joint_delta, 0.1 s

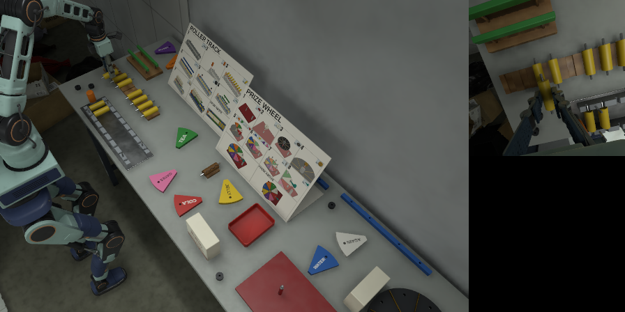R joints -32 39 2 92 -1 48 35, 483 301 86, 1 1 -100, 0 -100 -1, 23. Torso joints 374. Base. Camera 98 -1052 1223, 38 46 -80, 78 -62 1

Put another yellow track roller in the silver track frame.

R531414500636502455470490
